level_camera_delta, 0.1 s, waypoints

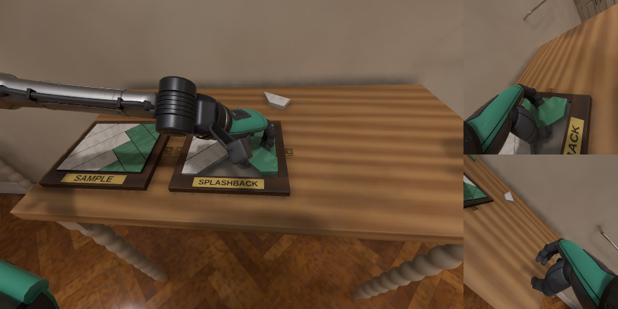R 438 179 203, 0 100 0, -6 0 100, 32, tips 15 24 124, 24 70 126, 6 71 126, -10 40 66, -22 39 60. L 32 315 301, 13 98 12, -76 18 -62, 43, tips 14 -17 124, 23 -76 125, 6 -76 126, -10 -43 56, -22 -42 51. Base. Head 17 34. Camera 355, -5 72 69, 100 6 0

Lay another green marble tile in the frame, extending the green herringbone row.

R500501500500500500501t500500500i500500500m500500500r500500500l500500500 L500510500500500500485t502484497i499509498m500507498r500500500l500500500 B501500500 E497500
